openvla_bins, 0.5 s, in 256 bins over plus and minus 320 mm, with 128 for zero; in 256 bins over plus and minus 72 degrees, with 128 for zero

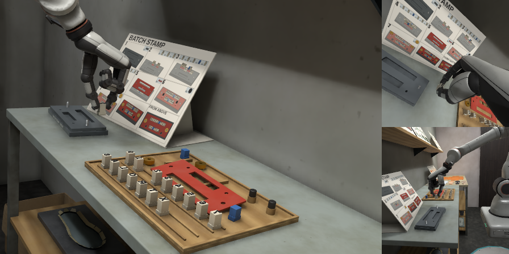R -231 -64 1155, -11 96 26, 84 -5 54, 0, tips 29 48 176, 30 82 178, 7 58 91, -14 54 83, -30 53 78. Base. Camera 388, 12 -95 -27

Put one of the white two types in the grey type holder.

106 128 162 128 131 129 0 128 128 128 128 128 128 128 128 128 128 128 128 128 128 128 128 128 128
